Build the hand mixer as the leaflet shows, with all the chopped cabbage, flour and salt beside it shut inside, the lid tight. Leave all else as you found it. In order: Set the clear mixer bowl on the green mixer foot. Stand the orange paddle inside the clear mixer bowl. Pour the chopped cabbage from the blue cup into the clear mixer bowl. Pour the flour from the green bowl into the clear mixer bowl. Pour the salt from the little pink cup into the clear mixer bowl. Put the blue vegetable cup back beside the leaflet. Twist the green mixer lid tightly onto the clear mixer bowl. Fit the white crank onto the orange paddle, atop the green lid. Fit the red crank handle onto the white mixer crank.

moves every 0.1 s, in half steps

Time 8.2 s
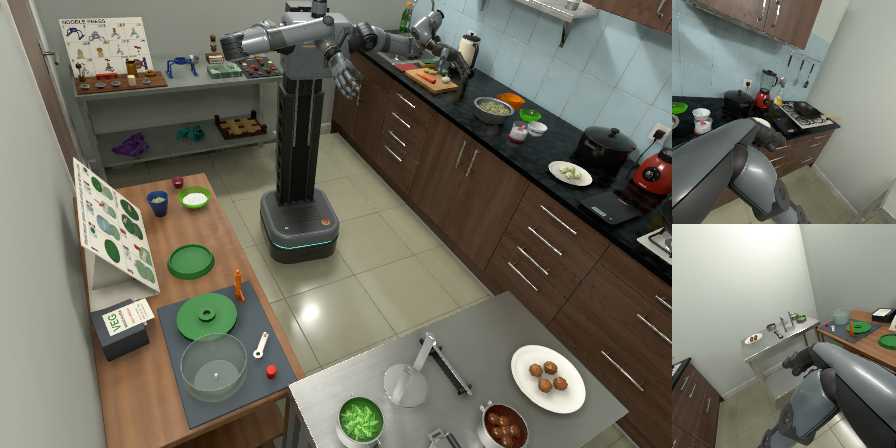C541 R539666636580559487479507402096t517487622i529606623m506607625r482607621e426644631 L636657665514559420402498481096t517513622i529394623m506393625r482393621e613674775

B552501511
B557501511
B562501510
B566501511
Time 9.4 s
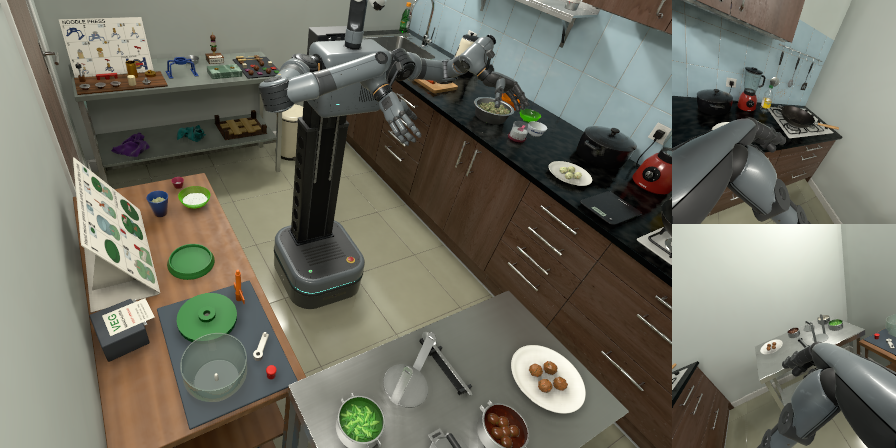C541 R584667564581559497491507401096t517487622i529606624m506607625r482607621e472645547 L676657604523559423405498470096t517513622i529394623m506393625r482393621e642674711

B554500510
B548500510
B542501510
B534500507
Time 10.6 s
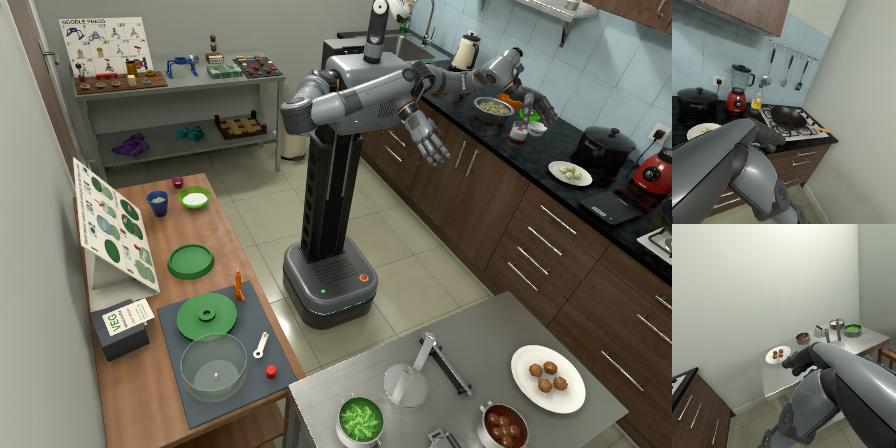C541 R599666538581559497492506401096t517487622i529606624m506607625r482607621e488644518 L692657578524559423405498469096t517513622i529394623m506393625r482393621e656674683

R499502492 B513500465
L498500494 B515500460
B517499455
B520499449
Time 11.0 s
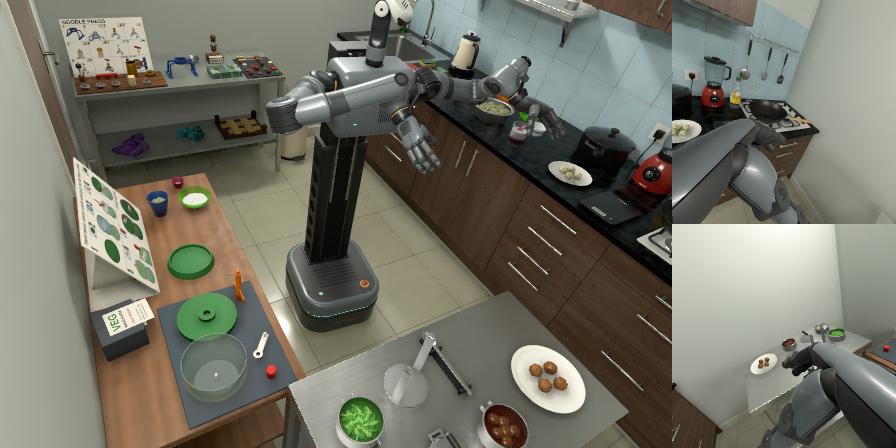C541 R590666524580559488480507402096t517487622i529606623m506607625r482607621e477644519 L686657554515559421402498481096t517513622i529394623m506393625r482393621e664673663

L499500498 B522499443
B523499439
R498502496 B525498433
L497498499 B527498429
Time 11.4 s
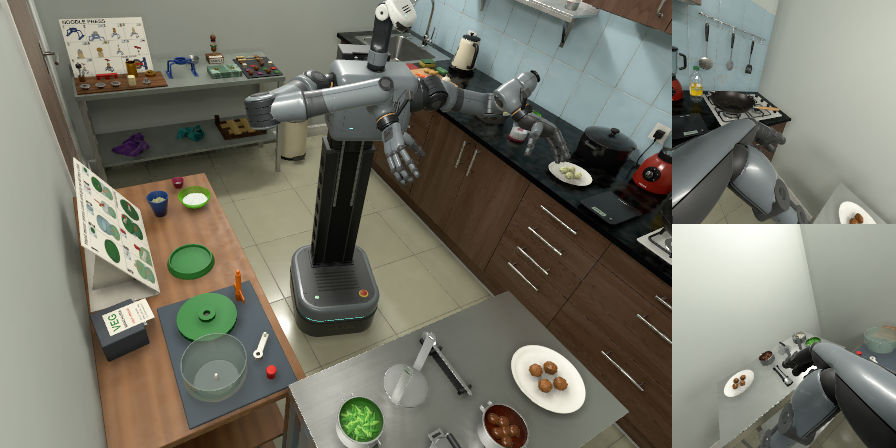C541 R573667508576559474463507407096t517487622i529606624m506607625r482607621e461644523 L673657519500559419400498499096t517513622i529394623m506393625r482393621e671673631

B529498426
B530498424
L497500499 B531497420
R497500499 B531497418
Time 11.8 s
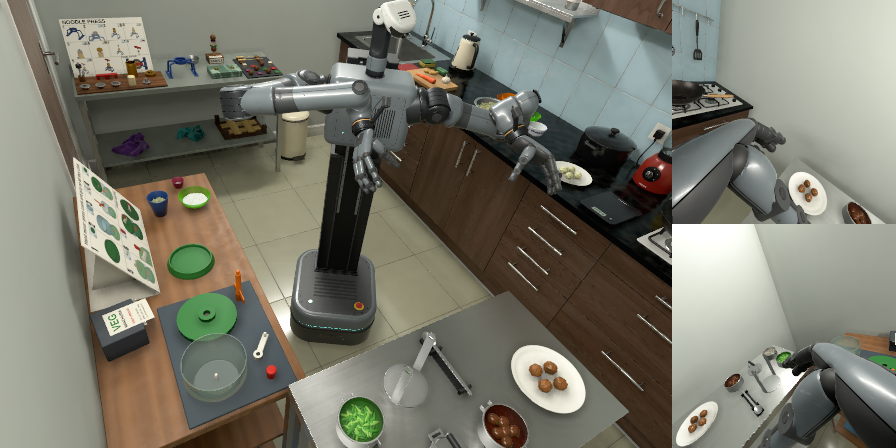C541 R548667491568559457442507419096t517487622i529606624m506607625r482607621e442645532 L648657478481559422402498522096t517513622i529394623m506393625r482393621e671673588

B532497417
B532497417
B532497417
B533497417
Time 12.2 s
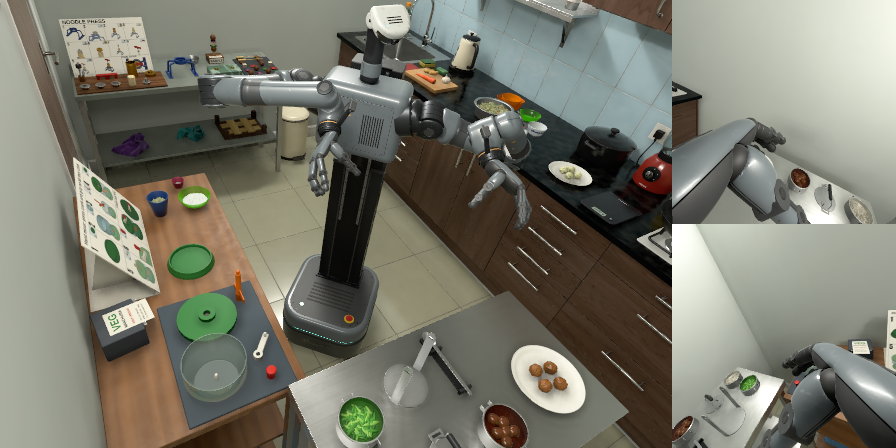C541 R516667480555559441423507436096t517487622i529606623m506607625r482607621e424644547 L609657443462559429411498546096t517513622i529394623m506393625r482393621e660673543

B532497419
B532497420
B531497422
L499498503 B530497425
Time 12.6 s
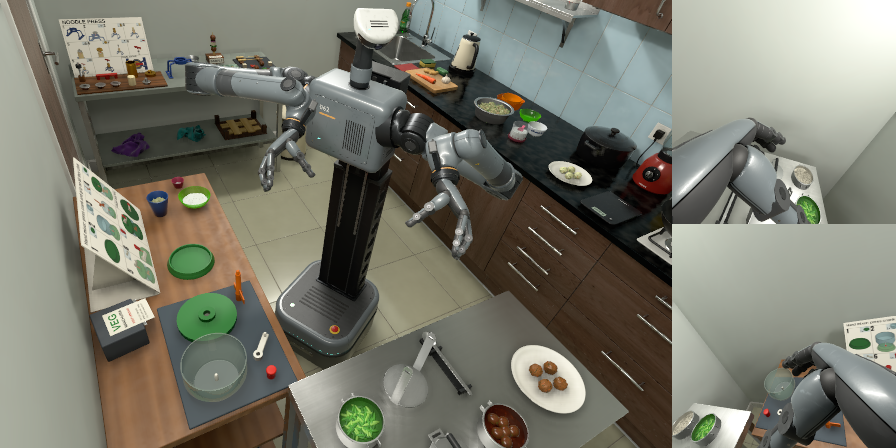C541 R483667478538559429410507457096t517487622i529606623m506607625r482607621e411645565 L564657418445559441425498567096t517513622i529394623m506393625r482393621e639673502

B528497428
B527497433
B525498437
B523498442
